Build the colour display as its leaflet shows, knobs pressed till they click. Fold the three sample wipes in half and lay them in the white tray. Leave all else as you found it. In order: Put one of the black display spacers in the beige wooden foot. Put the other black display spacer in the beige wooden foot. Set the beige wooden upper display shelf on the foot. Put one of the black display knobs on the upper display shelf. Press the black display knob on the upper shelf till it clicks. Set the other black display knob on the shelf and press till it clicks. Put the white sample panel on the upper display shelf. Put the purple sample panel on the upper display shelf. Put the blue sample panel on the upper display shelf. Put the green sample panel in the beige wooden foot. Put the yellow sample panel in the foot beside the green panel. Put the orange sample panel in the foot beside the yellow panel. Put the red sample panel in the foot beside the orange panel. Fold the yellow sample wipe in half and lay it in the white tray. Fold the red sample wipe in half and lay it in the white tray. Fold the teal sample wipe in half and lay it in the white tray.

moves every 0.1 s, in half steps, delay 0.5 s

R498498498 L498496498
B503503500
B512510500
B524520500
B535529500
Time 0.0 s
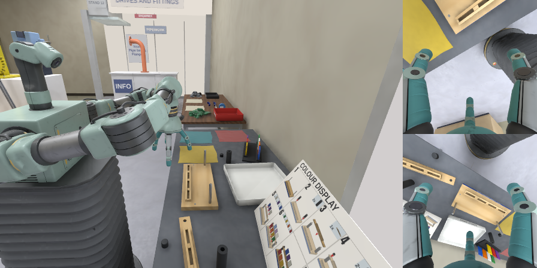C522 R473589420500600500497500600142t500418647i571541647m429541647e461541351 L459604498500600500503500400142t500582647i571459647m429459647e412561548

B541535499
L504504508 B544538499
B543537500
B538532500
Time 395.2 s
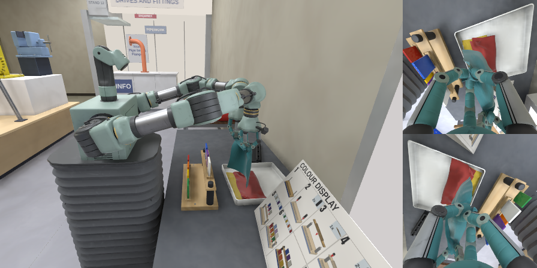C522 R553597439500600500401500510010t500493642i482490633m492507642e503538389 L548597478500600500595500530003t500510646i506495644m491495644e494541523

R538504503501504486500 L544504503499502486500
R540508503501504486500 L542506503499502486500
R542512503501504486500 L542510503501500488500
R540516501501504486500 L540516503501500486500
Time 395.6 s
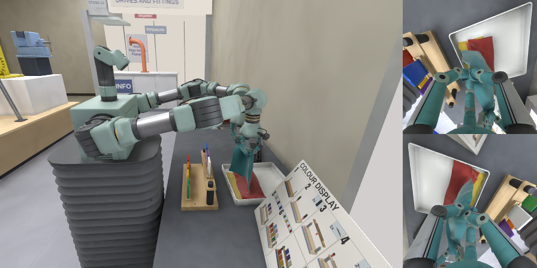C522 R557601439504600500401504513010t500493642i482490633m492507642e504541390 L553601478504600500596496528003t500510646i506495644m491495644e495544522

R536522501501504484500 L536522503501500484500
R534526500501506480500 L534526502499500482500
R532528502501506480500 L532528502501500482500
R530528502501506482500 L532530502501500484500
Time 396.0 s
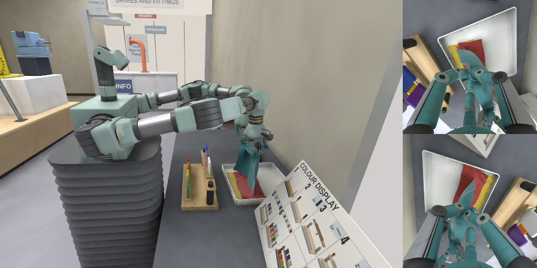C522 R564603440511599501402511515010t500493642i482490633m492507642e504543392 L561602478512599500596489527003t500510646i506495644m491495644e496546520

R530530502501504484500 L532530502501500484500
R530530502503504484500 L532530502499500484500
R532530502503504484500 L532530502499500484500
R530530502503504484500 L532530502501500484500
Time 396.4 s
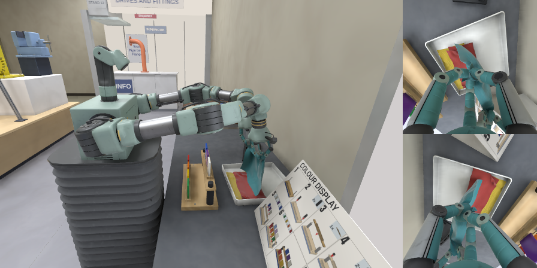C522 R570606440519598501403518518010t500493642i482490633m492507642e505546393 L566606479519598500594482527003t500510646i506495644m491495644e497549519

R530530500501504486500 L532530502501500486500
R530530502501504486500 L532530502501500486500
R530530500501504486500 L532530502501500486500
R530530500501504484500 L530530502499500486500
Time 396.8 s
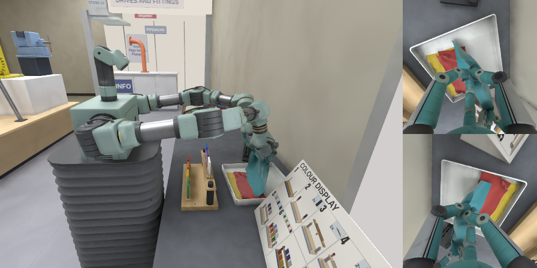C522 R576611441528596501406527520010t500493642i481490633m492507642e506550393 L572611479527596501593474527003t500510646i506495644m491495644e497553519

R530530500501504484500 L530530504501500484500
R530530500501504484500 L530530504501500484500
R530528502503504484500 L532530502501500486500
R530530502503502484500 L532530502501500486500
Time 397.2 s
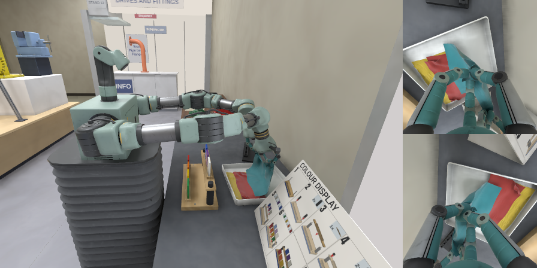C522 R581616441535594501409534523010t500493642i481490633m492507642e506554394 L578616479534594501590467527003t500510646i506495644m491495644e498558517

R532528502503504484500 L532532502499500486500
R530530500501504486500 L530530502499500484500
R526526502501504486500 L528528504499500486500
R522524502501502488500 L524522504501500488500
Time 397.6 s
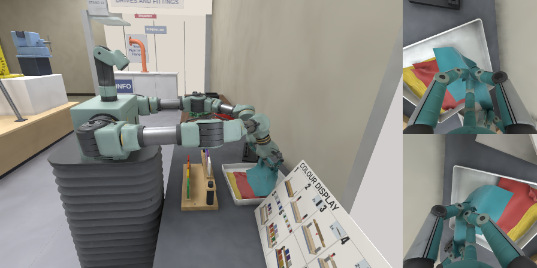C522 R587621441543591501412541525010t500493642i481490633m492507642e507559396 L584622480542591501587460527003t500510646i506495644m491495644e499562516

R518518501501502490500 L518518501501500490500
R512512501501502492500 L512512501
R506506498
hold
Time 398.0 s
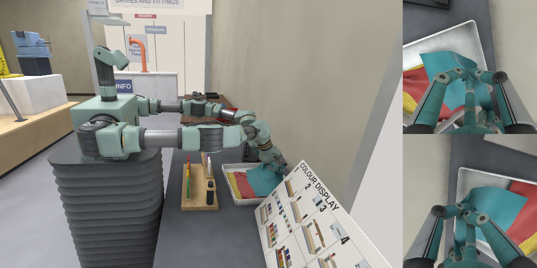C522 R593626442549587502416547527010t500493642i481490633m492507642e507564398 L590627480548588501584453527003t500510646i506495644m491495644e499567513

L496498500500500498500
L494498500
hold
hold
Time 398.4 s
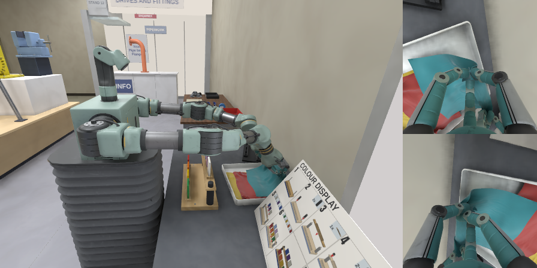C522 R597630442554584501419552528010t500493642i481490633m492507642e507568401 L594630480553585501582449527003t500510646i506495644m491495644e499572510

hold
hold
hold
L494494502
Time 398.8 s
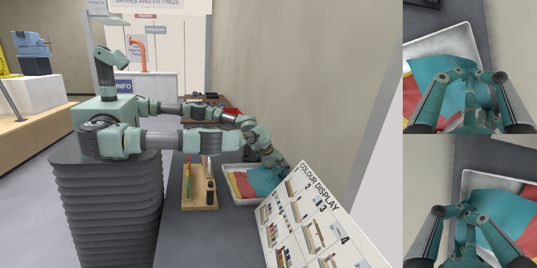C522 R597630442554584501419552529010t500493642i481490633m492507642e507569401 L594631480553585501581449527003t500510646i506495644m491495644e499572510

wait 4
R490500497 L492500499
R488506497500500502500 L490506499500500502500
R482514495500500504500 L486514497
R480520495500500506500 L484520497500500504500
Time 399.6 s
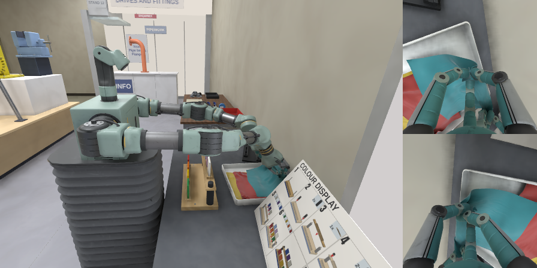C522 R597630442554584501419552529010t500493642i481490633m492507642e507569401 L594630480553585501581448527003t500510646i506495644m491495644e499572511

R476524494500500506500 L484524495500500504500
R474526496501500508500 L482524497500500506500
R474526496 L480524495
R472526496501500508500 L480524497500500506500
R472524496499498508500 L478524496502500506500
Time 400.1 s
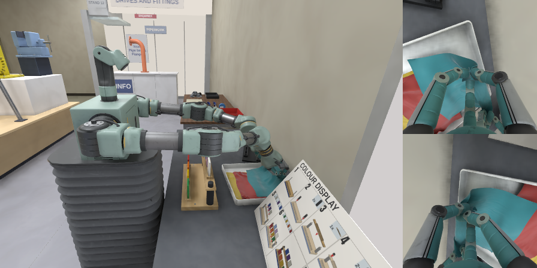C522 R596632442553585501419551529010t500493642i481490633m492507642e507569400 L593632480552585501582449527003t500510646i506495644m491495644e499572511

R472522494499498510500 L478522496501500508500
R472522496499498510500 L476522494499500510500
R470522496499500512500 L476520496499500512500
R470522496499500512500 L474520496499500512500
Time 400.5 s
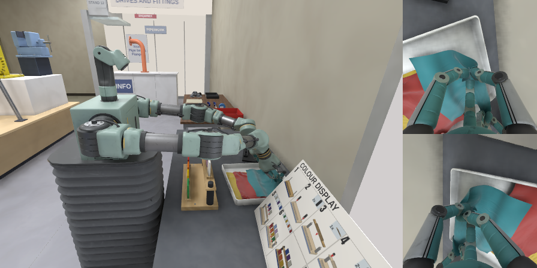C522 R592637441550587502417547529010t500493642i481490633m492507642e507571398 L591637479550587501583452527003t500510646i506495644m491495644e499575511

R468520496499498512500 L474518496499500512500
R468520496499498512500 L472518496499500512500
R468520496499498512500 L474518496499500510500
R472518496499500510500 L474518498499500510500
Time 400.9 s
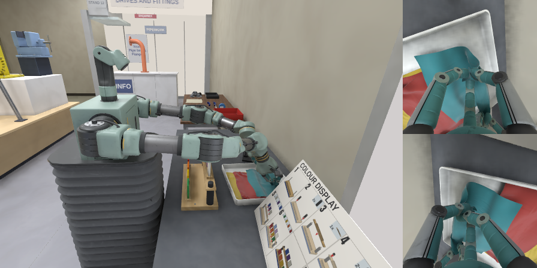C522 R588641440546589502414543528010t500493642i481490633m492507642e507572396 L588641479546589501585456527003t500510646i506495644m491495644e499576510

R474516496499500508500 L478516498499500508500
R480512499500500506500 L480510499501500508500
R482508499500498506500 L484506499
hold
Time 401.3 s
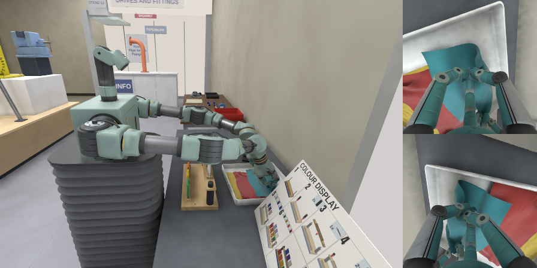C522 R584644440539592502411538527010t500493642i481490633m492507642e507573395 L585644478540592501588461527003t500510646i506495644m491495644e498577508

hold
hold
hold
R494496500 L492496501500500502500
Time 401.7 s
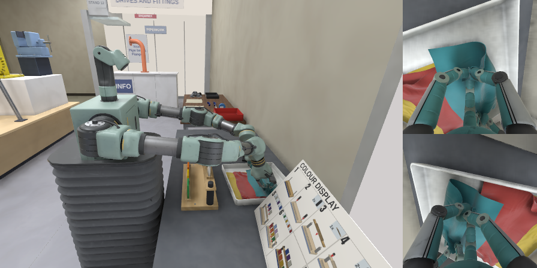C522 R581648439535594501410534527010t500493642i481490633m492507642e507574394 L582647477535594501590466527003t500510646i506495644m491495644e498578508

R492496499498502502500 L490496501
R488496499498502504500 L484496501500500504500
R486496499500500506500 L482496503500500506500
R484494499499500508500 L480498503500500506500
R482494499499500508500 L478498502497500508500
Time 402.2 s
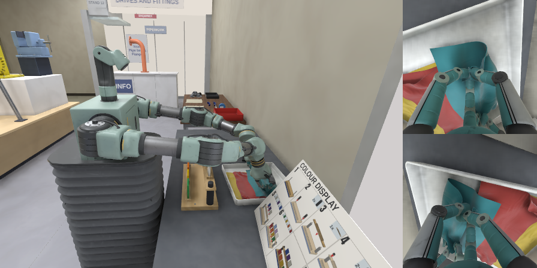C522 R580648439534594502409532526010t500493642i481490633m492507642e507574394 L582648477534594501590467527003t500510646i506495644m491495644e498579507

R484494499499500508500 L478498502
R484496499500500506500 L480496503500500506500
R486496499500500506500 L484496503
L486496501500500504500
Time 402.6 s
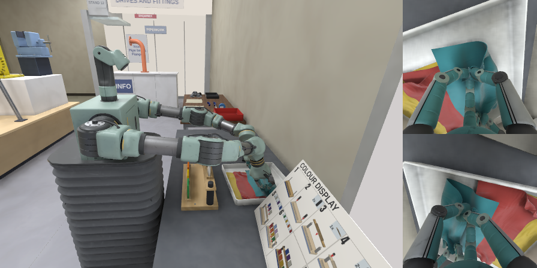C522 R578648439532595501409530527010t500493642i481490633m492507642e507574395 L580648477532595501591469527003t500510646i506495644m491495644e498578508

hold
hold
hold
hold
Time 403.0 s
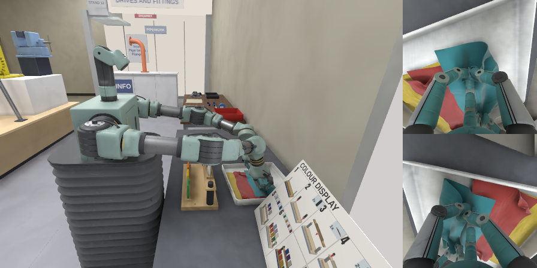C522 R576648439528596501407527527010t500493642i481490633m492507642e507573395 L577648478529596501592472527003t500510646i506495644m491495644e498578510

Ri501500500
R494496498t500500499i509505505m503495497 L496496504t500495496i494505495m506503496
Rt500489502i527515512m493501502 Lt500507499i506497500m495497500
R494496496t500482504i537521513m485506505 L496496506t500516501i516492502m487492502
R494496496t500483504m484507505 L494494506t500517502i518490503m485491503
R494496496i525514506 L493494508i513493502
R494494496 L493494508i506497501m495497501
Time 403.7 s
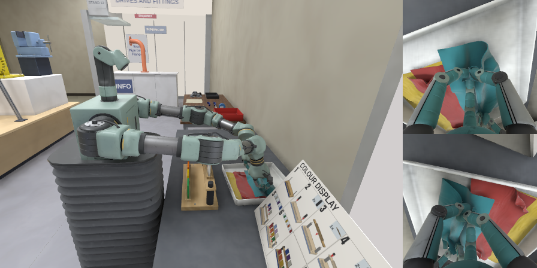C522 R576648439526596500407525526010t500493642i481490633m492507642e507573395 L576648478527596500593474527003t500510646i506495644m491495644e498577510

R494494496t500498500 L493496508t500501500
L493496508
R494496496 L493494508
hold
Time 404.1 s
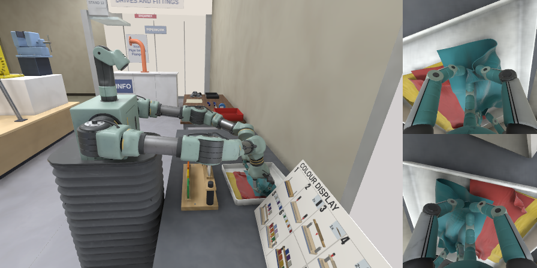C522 R575648439526596500407525527024t500477646i512507645m481511646e507573394 L577648478527596500593474527029t500524646i519489646m481489645e498577511

R496496496 L496494506
hold
R496496498 L496496504
hold
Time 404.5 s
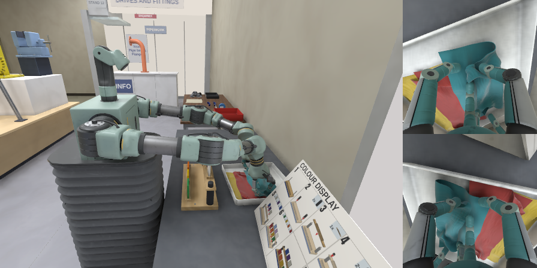C522 R575647438526596500407525527039t500472647i524514647m476514646e507573393 L576647479527596500593474527040t500528647i524486647m476486646e498577512

hold
hold
R496488500500502500500 L494490502
R496480500500504502500 L494480504500498500500
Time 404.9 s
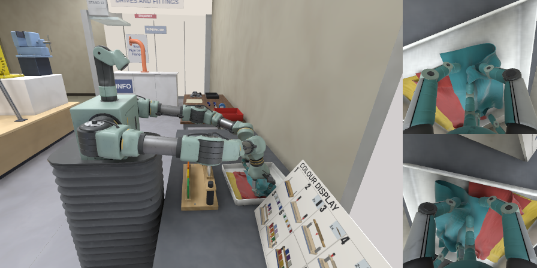C522 R575647437526596500407525526040t500472647i524514647m476514646e507573392 L576647480527596500593474527040t500528647i524486647m476486646e498577513

R496468500502508502500 L494468504500494502500
R496460502502510502500 L492458503498492502500
R496452502504512502500 L492452503498490504500
R496450502504512502500 L492452505498490504500
R496454500504510502500 L492454505498490504500
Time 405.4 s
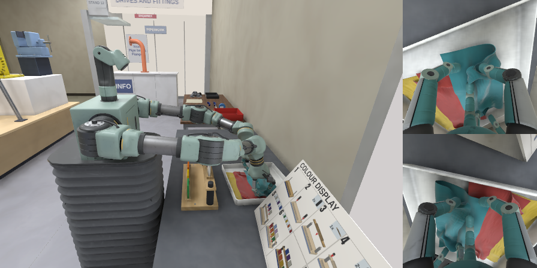C522 R575646437526597500407525527040t500472647i524514647m476514646e507572392 L576646481527596500592474527040t500528647i524486647m476486646e498576514

R496458500502508500500 L492460503
R496468500502508500500 L492466501498494502500
R496474502 L494474502
R496482500 L494482502
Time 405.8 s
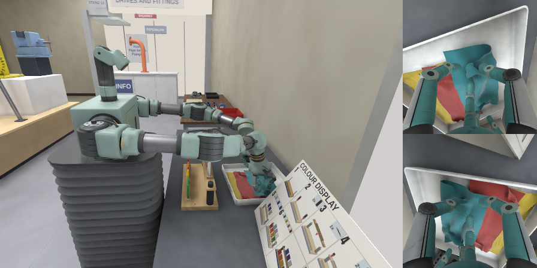C522 R575640438525597500409523533040t500472647i524514647m476514646e507568392 L575640481526597501591475532040t500528647i524486647m476486646e498572515

L496490502500498500500
R496494500
hold
hold
